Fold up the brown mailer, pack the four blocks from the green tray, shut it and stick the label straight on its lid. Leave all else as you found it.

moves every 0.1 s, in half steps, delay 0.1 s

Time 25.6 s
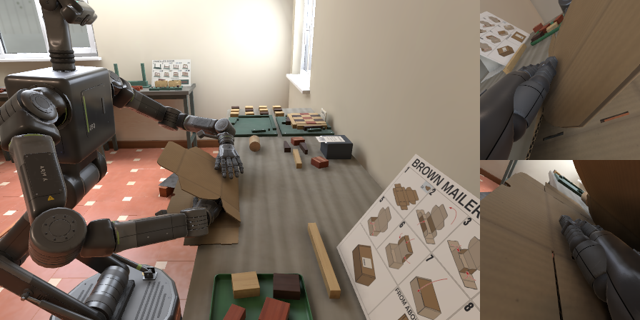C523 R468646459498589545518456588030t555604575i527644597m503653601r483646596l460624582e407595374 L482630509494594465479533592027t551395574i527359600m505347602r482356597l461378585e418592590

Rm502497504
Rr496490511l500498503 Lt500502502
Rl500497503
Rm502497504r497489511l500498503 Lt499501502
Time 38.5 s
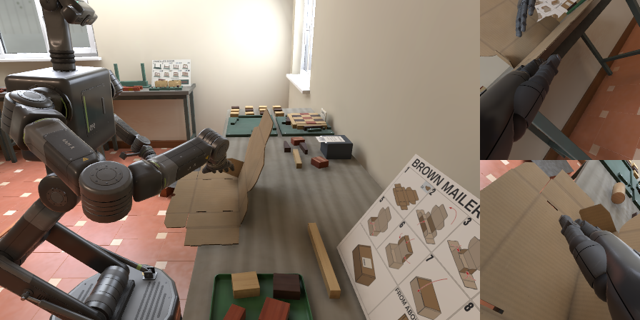C523 R479620467507600500498500600030t555604575i527644597m504654602r483645597l460623585e432574382 L413651538534588467437547562029t556396574i527356596m504347602r482355598l460379588e326578600

Ll500498497
L501500502
hold
hold
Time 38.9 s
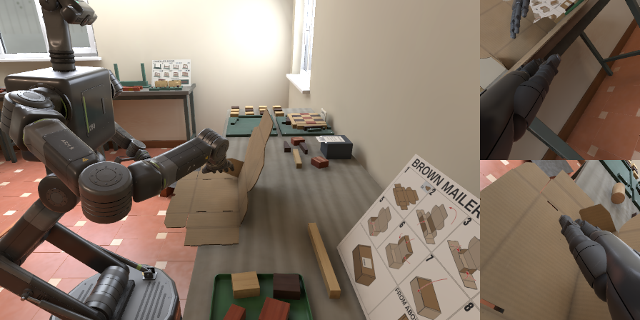C523 R479620467507600500498500600030t555604575i527644597m504654602r483645597l460623585e432574382 L411653535534588468436547561029t556396574i527356596m504347602r482355598l461379588e324579597

hold
R503502498 L502498499
hold
hold
hold
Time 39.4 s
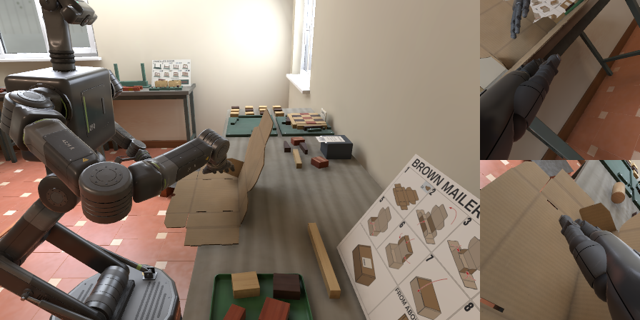C523 R479620467507600500498500600030t555604575i527644597m504654602r483645597l460623585e432574382 L411653535534588468436547561029t556396574i527356596m504347602r482355598l461379588e324579597

Rt503499500i500499501
Rt518484510i498491510m500494506r500498502
Rt522455528i496480518m500484514r501490509l502498503
Rt503427543i495471522m500470519r503482515l505495506
Rt461411541i496473517m500460517r504472518l508489512
Rt445430524i498481510r503478513l509487512
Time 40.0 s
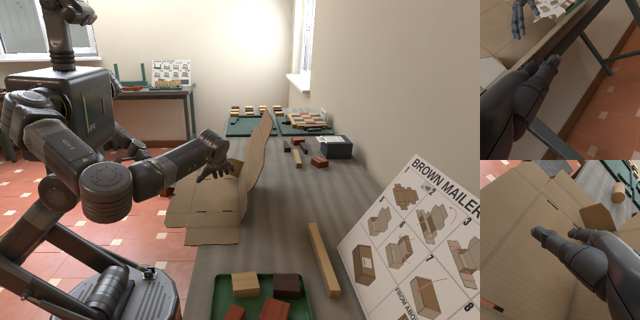C523 R479620467507600500498500600052t576564601i523625614m504637616r484635606l462621588e432574382 L411653535534588468436547561029t556396574i527356596m504347602r482355598l461379588e324579597

Rt453458506r502483508
Rt476478497r501489504l503496504
Rt489490497l502496503
R502506499l501496503 L505500487
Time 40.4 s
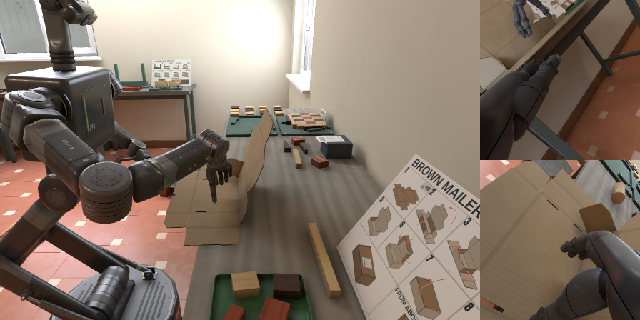C523 R479620467507600500498500600096t520493625i521606624m504607625r487610620l470608599e432574382 L411653535534588468436547561029t556396574i527356596m504347602r482355598l461379588e324579597

R502520499 L517504457
R502532499 L524506433
R503534501500498500500 L528506423
R503532501 L528506423
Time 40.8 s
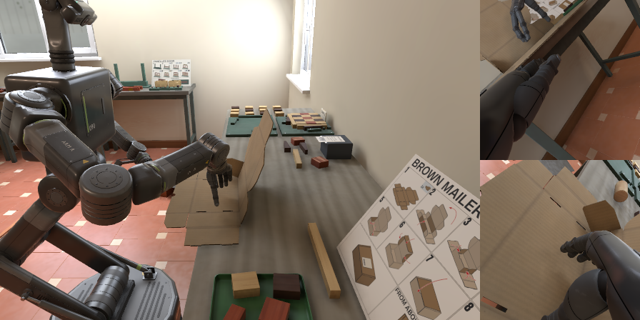C523 R479624467507600500498500600096t515488623i521606624m504607625r487607621l471604602e432576383 L414654527534588468436547561029t556396574i527356596m504347602r482355598l461379588e330584600

R500526500 L529506425e578550505
R500522500 L529508425e574554491
R502520499 L528508423e571556483
R501524497m499500500 L536506432e576554480
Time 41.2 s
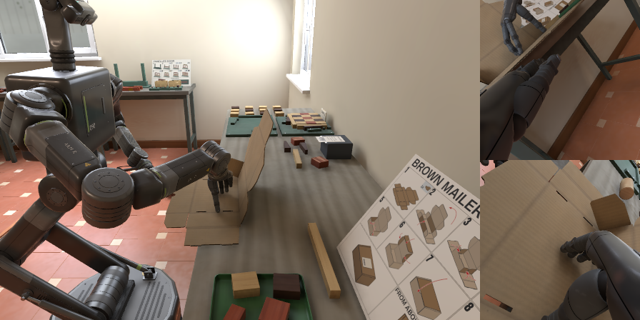C523 R480629467507600501497500600096t515488623i521606624m505607625r487607621l471604602e431578384 L420655512534588468436547561029t556396574i527356596m504347602r482355598l461379588e347594601

L552502445e576546480
L548492457e565530485
R501520497 L513474469e534510496
Rm498500502 L481458476
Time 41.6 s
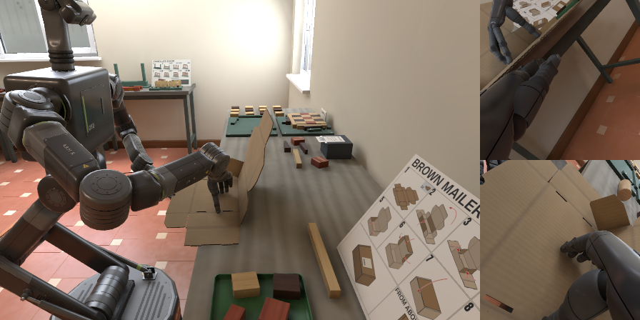C523 R480629467508600502497498600096t515487623i521606624m505606624r487607621l471604602e431579384 L428656500534589468436547561029t556396574i527356596m504347602r482355598l461379588e363604597

L475446481501504502500m500499500
Rt501501500 L490442485502508503500
L507438488503512505500
L517442493503512505500r501499498e585470525
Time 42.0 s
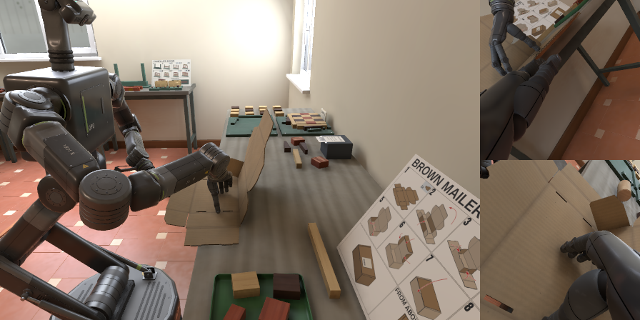C523 R480629467508600503497497600096t514487623i521606624m504606625r487607621l471604602e431579383 L424647496532589468437545563029t556396574i527356596m504348603r482356599l461379588e368602600

Rt501502501m498501502 L519452496502510503500m501498498r501497496l499498497e582468521
L525462498501508504500m501500499r501496494e579464516
L527466496499506506500m500499498r500495493l499496494e592454515
Rt501502500 L529470497499504506500m499500500r499494492l499495493e607438512
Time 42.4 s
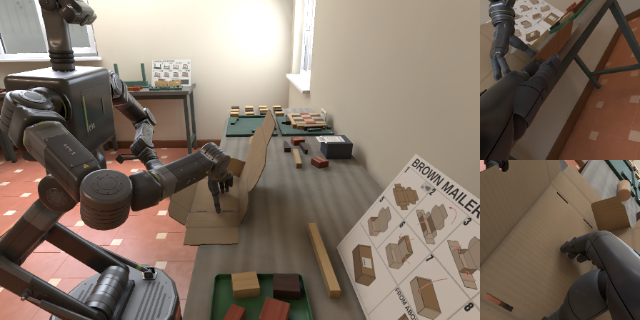C523 R480629468508600503497497600096t515488623i521606624m503606625r487607621l471604602e431579383 L427638495525591468439540568030t556396574i527356596m505346602r483359603l461382591e384596604

L533476499501504504500r499494491l499494492e615426506
Rm500500501 L534478501501504504500m500501501r498494491l499494491e611418499
Rt501503500m501500501 L536482502502504506500r498494490l499494491e603414491
L538486503505500507500l498494491e604408478
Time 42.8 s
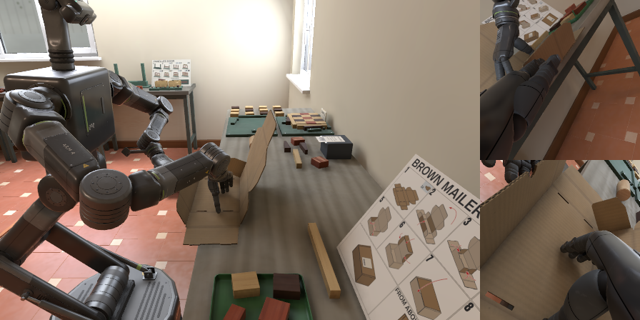C523 R480629468508600503497497600096t515488622i521606624m502607626r487607621l471604602e431579383 L432633495520592468439538570029t556396574i527356596m504346602r484358601l462381590e406582605

Rt502504501m501499501 L544492504507496507500r498497492l498496492e609396462
Rm502498501 L546496507510494508500l497496493e608384446
Rt501504501 L552504513511492509500l497495492e598380434
L557516517512490511500r497499498l497499498e581390428
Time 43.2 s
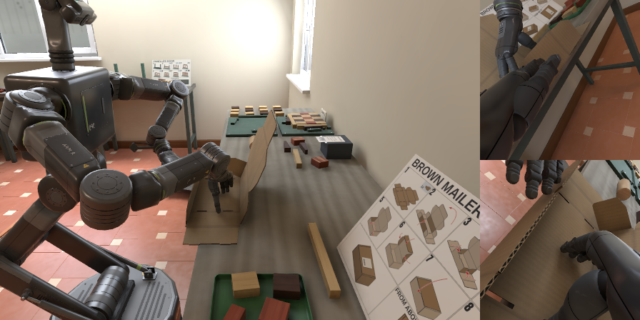C523 R480629467508600502497498600096t516489622i521606624m502608625r487607621l471604602e431579383 L438632496516595472437532571029t556396574i527356596m504347602r484354593l461376582e428562599

Rm503497501 L546516515510492508500r496499500e552424445
L526508509r495500502l500503505e522464473
L509504503r494501503l501502506
Rm502496502
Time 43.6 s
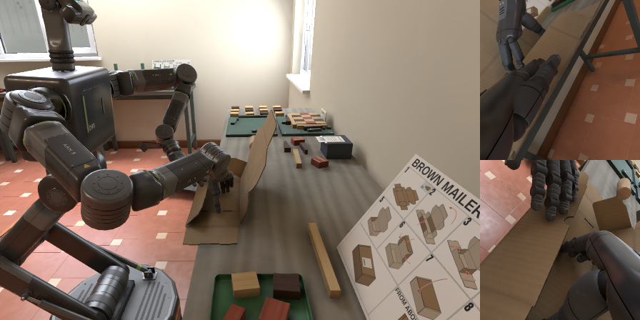C523 R480629467508600502498498600096t516489622i521606624m503608625r487607621l471604602e431579384 L446634499513597478433525570029t556396574i527356596m505347602r485351590l459375580e439546588

Rm503495502 Lr493502503l501503504
Rt500504501 Lr493503504l501502503
Rt499504501 Ll502504504
Rm503494502 Lr493503504l500500499
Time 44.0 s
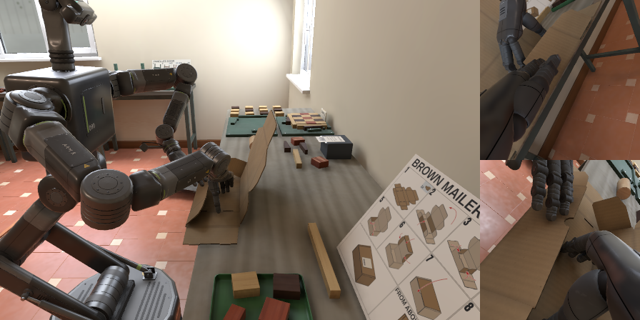C523 R480629467508600502498498600096t516489622i521606624m503608625r487607621l471604602e431579384 L446634499514597478434525570029t556396574i527356596m504347602r483352592l460378586e439546588

Ll500500499
Rt499504501 Lr493503504
Rm503494502 Lr493504505
Lr494505506
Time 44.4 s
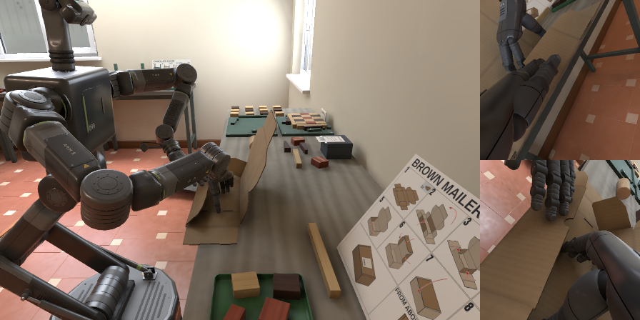C523 R480629467508600502498498600096t516489622i521606624m503608625r487607621l471604602e431579384 L446634499514597478434525571029t556396574i527356596m504347602r483352593l461378585e439546588

Rm503493502 Lr494506507
Rt499504501 Lr494507508
Lr494508508
Rt498504501
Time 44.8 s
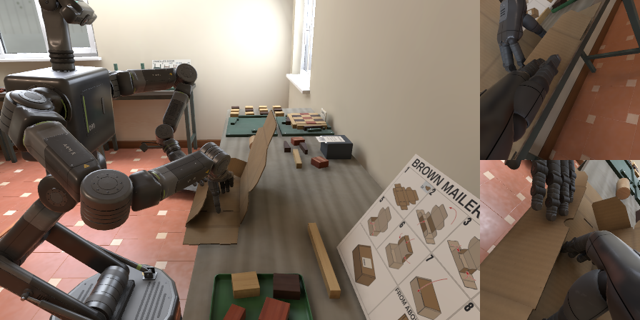C523 R480629468508600502498498600096t516488622i521606624m503608625r487607621l471604602e431579383 L446633499514597478434526571029t556396574i527356596m504347602r482353595l461378585e439546588

Rm504492502 Lr494507507
Lr494507508
Lr495508508
Lr495507507
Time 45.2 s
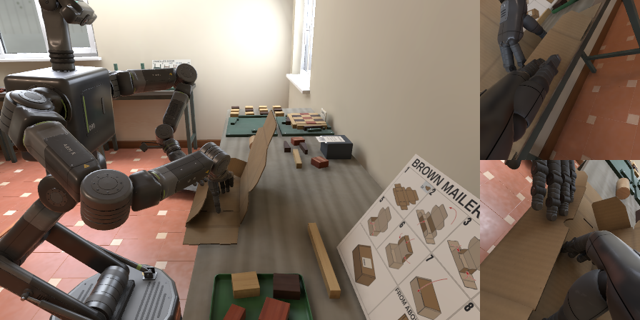C523 R480629468508600502498498600096t516488623i521606624m504607625r487607621l471604602e431579383 L446633499514596478434526571029t556396574i527356596m504347602r482353596l461378585e439546588

L504506502r494506506
Lr495508508
Rm504491501
hold
Lr495509508
Rt498504500m503492502
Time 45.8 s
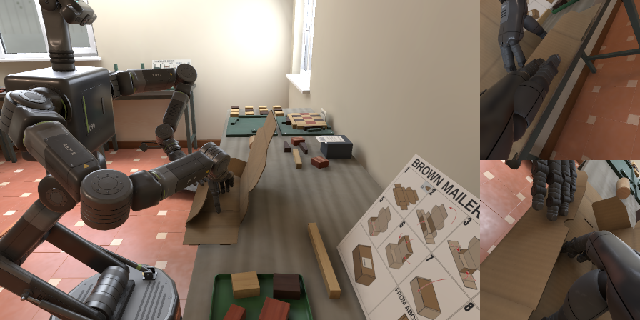C523 R480629468508600502498498600096t515489623i521606624m505606625r487607621l471604602e431579384 L446633499514596478434526571029t556396574i527356596m504347602r482354596l461378585e439546589

Lr495509508
Lr495509509
hold
Rm501494503
Rm501495503
